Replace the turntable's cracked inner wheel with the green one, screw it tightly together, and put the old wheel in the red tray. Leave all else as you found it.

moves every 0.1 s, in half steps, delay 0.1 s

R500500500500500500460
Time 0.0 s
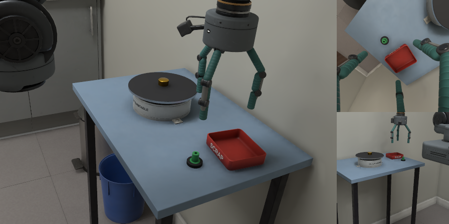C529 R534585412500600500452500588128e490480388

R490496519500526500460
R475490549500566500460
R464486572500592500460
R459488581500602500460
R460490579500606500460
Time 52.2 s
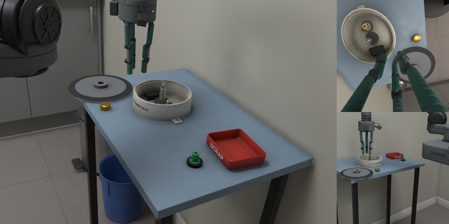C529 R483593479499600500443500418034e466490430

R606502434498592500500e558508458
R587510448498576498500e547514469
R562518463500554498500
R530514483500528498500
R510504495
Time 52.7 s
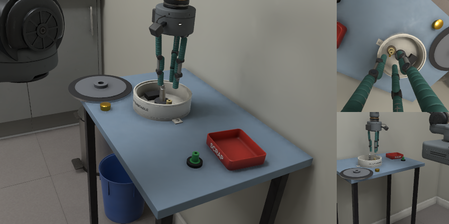C529 R509595463500600500402500481034e480492421

hold
hold
hold
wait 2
R498502502
hold
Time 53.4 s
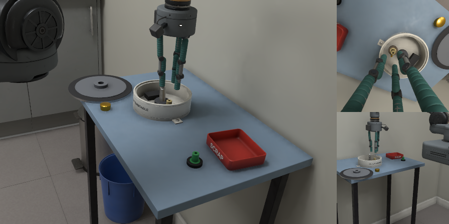C529 R509595463500600500402500482034e480492421

R500500500
hold
hold
R500520500500500500492
R500538500
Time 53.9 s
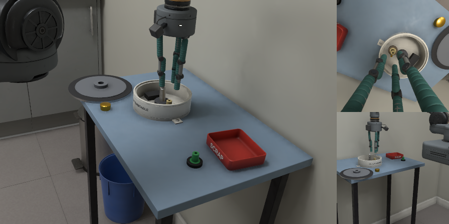C529 R509595463500600500402500482034e480492421

R500548500
R500548500500502500500
R500540498
R500528500
R500522500
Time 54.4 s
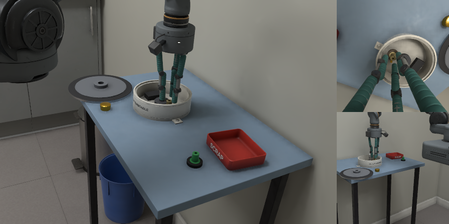C529 R509607463500600499402500483026e482498424

R500520500
R500512500
R500504500
hold
R500500500500500500483
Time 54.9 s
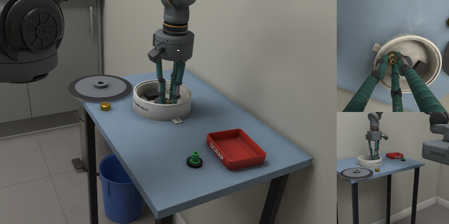C529 R509611463500600500401500483026e483500425

hold
hold
hold
hold
hold
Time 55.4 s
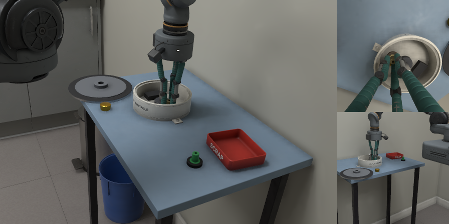C529 R509611463500600500401500483015e483500425

hold
hold
R500478500
R500454500
R500442500
R504440496
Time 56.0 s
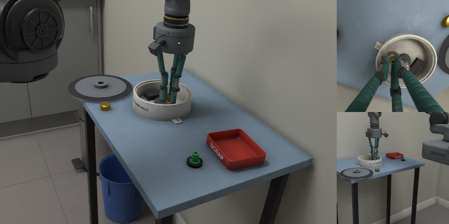C529 R509605463500600500402500483015e482497423

R520446478
R541458455
R561476431500500502500
R574492418
R577502411
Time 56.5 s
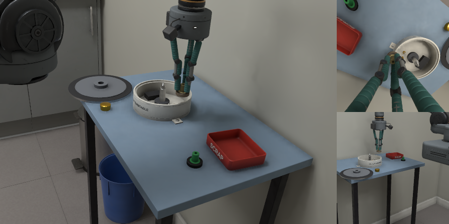C529 R519594452500600500402500482015e484490415

R577502411
R577500413
R579500413
R577508413
R570520420500500498500
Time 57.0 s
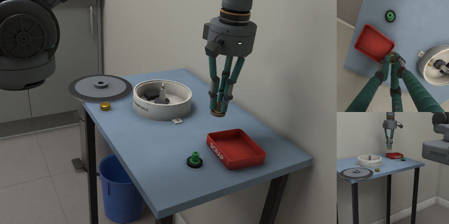C529 R540594428499600500402499482015e496492400

R550538444
R527550471
R509536491
R502512500
hold
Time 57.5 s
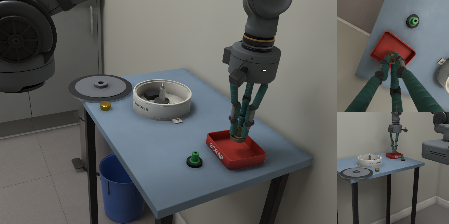C529 R550603418500600500402500482015e504499394

hold
R498514500
R498528500
R498534500
R498532500
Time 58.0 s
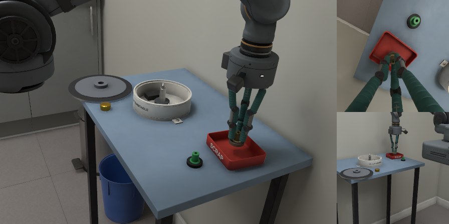C529 R549607418500600500402500483015e505501394

R498530498
R500524498
R500514500
hold
hold
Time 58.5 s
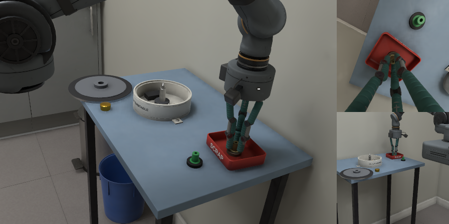C529 R549613418500600500402500483015e507504395

R500500500500500500512
hold
hold
hold
hold
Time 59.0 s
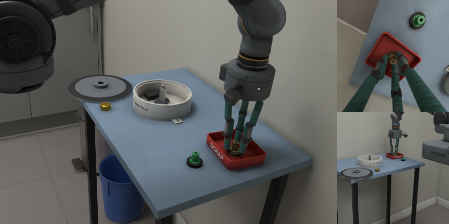C529 R549613418500600500402500483027e507504395

hold
R500478500
R496456498500500500509
R475438489
R447436476
R415458461e443430458
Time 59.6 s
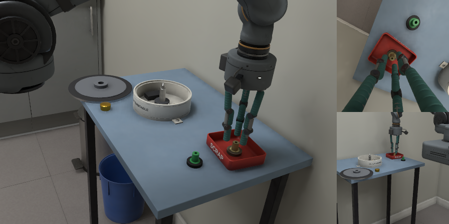C529 R547605417500600500402500483032e503498393

R392488451
R405514456
R430526469
R464522484
hold
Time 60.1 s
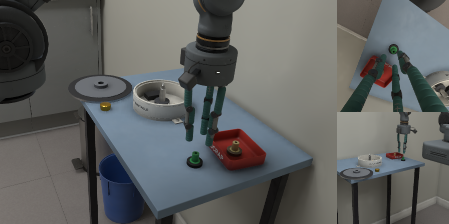C529 R524602406501600500402501483036e491484384

hold
hold
R504520500500500502494
R508540499
R508542499
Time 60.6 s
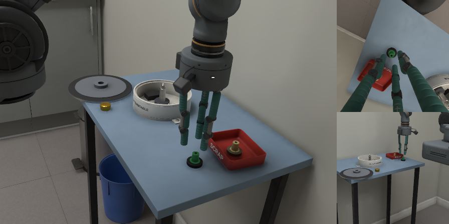C529 R523603406500600500402500483036e492485385

R504530500
R500524500
R500522500
R500514500
R500504500
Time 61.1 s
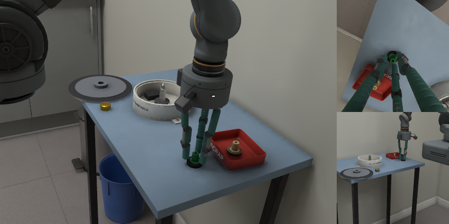C529 R524613405499600500402499483030e496491387

hold
R500498500500500500479
R500500500
hold
hold
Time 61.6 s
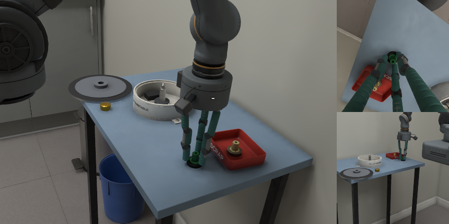C529 R524614405499600500402499483025e496491387

hold
hold
hold
R500500500500500500493
hold
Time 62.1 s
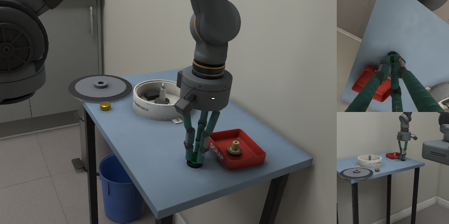C529 R524614405499600500402499483015e496491387

hold
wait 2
R500490500
R500476500
R500450500
R498428504
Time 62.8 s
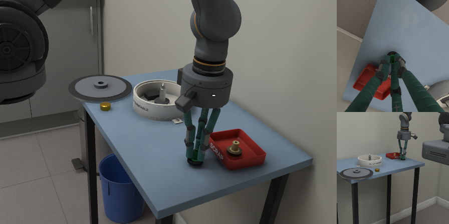C529 R524611406499600500402499483015e495490386

R493418525500506500500
R486424552498516500500
R479452581498522500500
R475482601498528500500
R474498609500530502500
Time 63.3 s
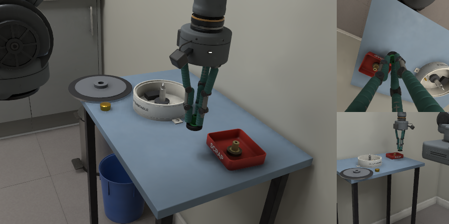C529 R522593415500600500400500492015e486480388

R474500609500530500500
R471500608502532500500
R471500608502532500500
R471500608502530500500
R473504602500528500500
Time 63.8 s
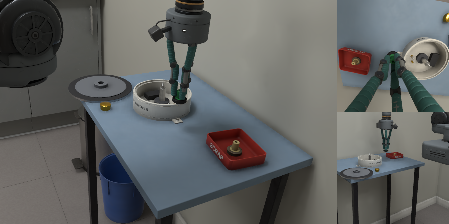C529 R514593445499600500402499522015e482485408

R479524581500522498500
R488542554502516498500
R495544525
R501534506
R500528498
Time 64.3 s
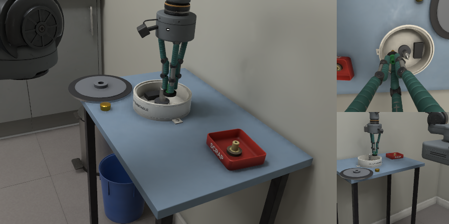C529 R509600463500600499408500539015e481493423

R500524498
R500514500
hold
hold
hold
hold
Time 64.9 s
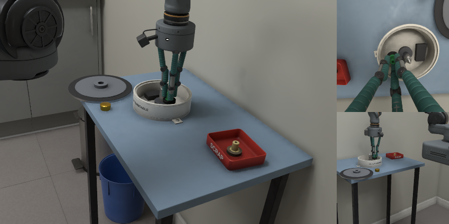C529 R509605463500600500408500539015e482495424

R500504500500492500500
R500508500500476500500
R500508500500464500500
R500506500500462500500
R500504500500462500500
